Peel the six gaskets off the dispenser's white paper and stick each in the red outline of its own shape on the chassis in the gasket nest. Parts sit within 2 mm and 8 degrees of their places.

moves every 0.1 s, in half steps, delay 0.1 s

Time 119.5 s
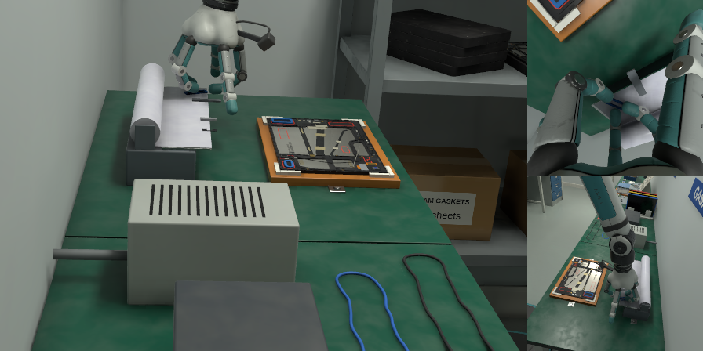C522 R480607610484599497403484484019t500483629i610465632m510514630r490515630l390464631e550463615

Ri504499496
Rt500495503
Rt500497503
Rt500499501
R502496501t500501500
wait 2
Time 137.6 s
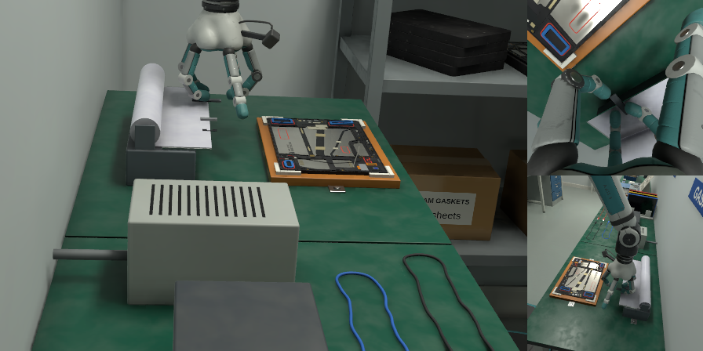C522 R486607600500600500400500493031t500477631i612464630m513519632r486520631l387463629e550464608

Rt500501500m499499500r500499500
R501500503t500496503m502503502r498502502l498500498
Ri503499497l497499497
Ri503499497
Rm502502502
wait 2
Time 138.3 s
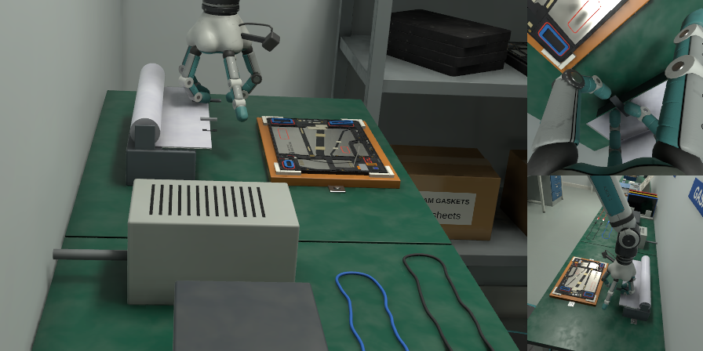C522 R486608600500600500400500493030t500477633i611464631m513518632r486519632l389464631e549465608

R504500501m502502502
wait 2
Rt500504500i501499498m499498501r502498500l498499498
Rt500505500m498497501r503497501
Rt500505500
Rt500501500m500499501r501499500
Rt500501499i503499498m500499500r501499499l501500500
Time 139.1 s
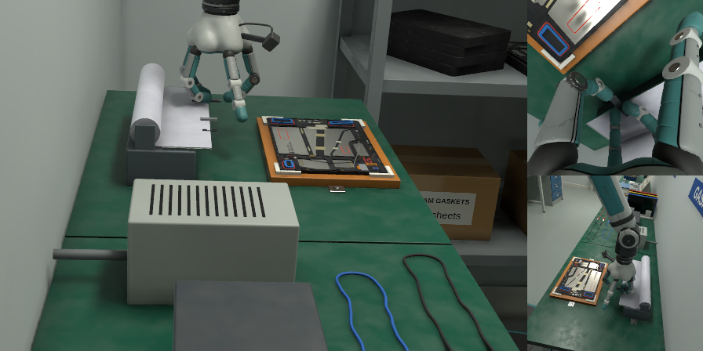C522 R486608600500600500400500493023t500482633i609464633m511516632r488516633l388464630e550465608

Rt500502498i500501500m500499499r501498498l504501503
Ri497501503l506502505
Rt500503499i494502505m499498499r502498498l505502504
Ri494502505l503501502
Rt500501500i494502505m499499500r502498499
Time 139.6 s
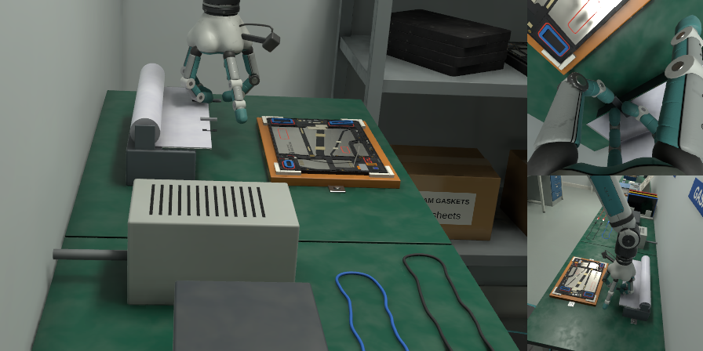C522 R487608600500600500400500493019t500484631i606466635m510514630r488515632l398467638e549465608

Rl499500499
Ri501500499l498499499
Ri501500499l498499499
hold
Rl499500499
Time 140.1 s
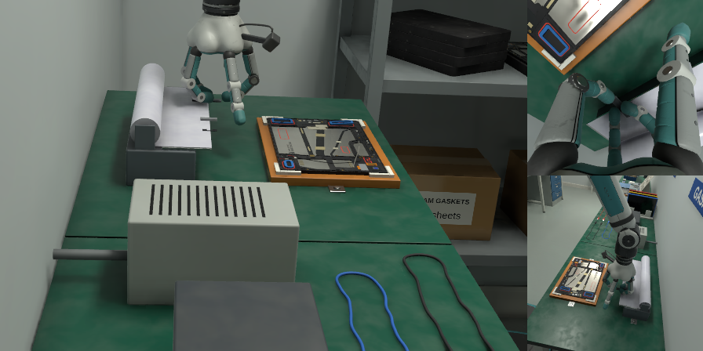C522 R487608601500600500400500493018t500485631i601467639m510514630r488514632l400467640e549465608

Ri502499499
Ri502499499
Rl498499499
Ri501500499l498499499
hold
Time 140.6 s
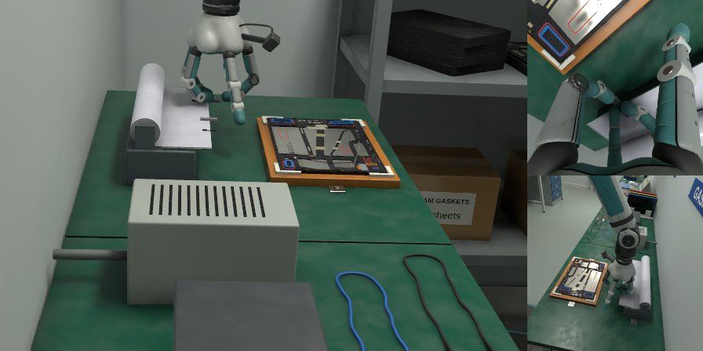C522 R487608601500600500400500493018t500485631i601467640m510514630r488514632l402468641e549465608

Rl499500499
Ri502499499
Ri502499499
Rl498499499
R504494501i506498495l493498495
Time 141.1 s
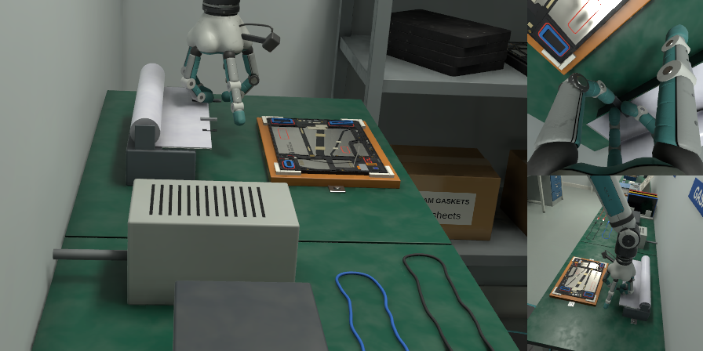C522 R487608601500600500400500493018t500485631i600467640m510514630r488514632l404469643e549465608

R504486501
R502484501l494498495
R499486502i506498495l494498495
R501490503i506498495l494498494
R501494503i506498495l493497493
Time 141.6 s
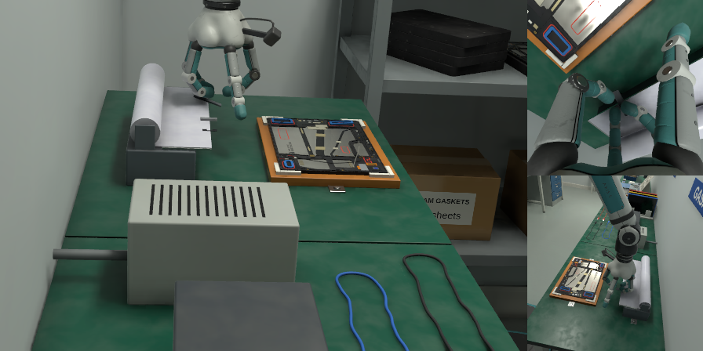C522 R487605600500600500400500493017t500485631i602467639m510514631r490513631l396466636e550463608

Ri506498495l493498493
Ri506498495l495498495
Ri506498495
Ri506498495
Ri506498495
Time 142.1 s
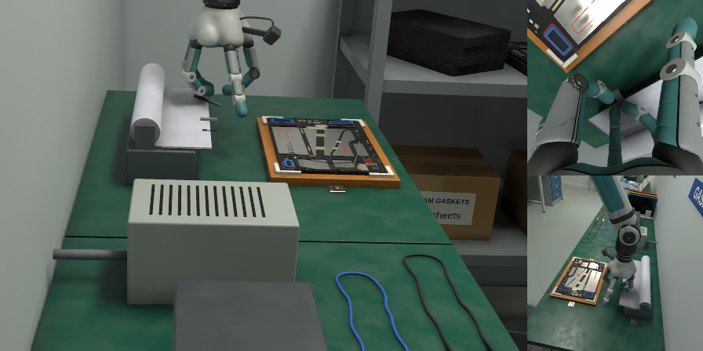C522 R487605600500600500400500493017t500485631i606466635m510514631r490513631l390464630e550463608

Ri506498494
Ri506498494
R502498501499500502500t500493502i503499497m503504502r497504502l498500500
R504498501498502506500t500492502m504505502r496506502
R506498500499504508500i503499497l499500500
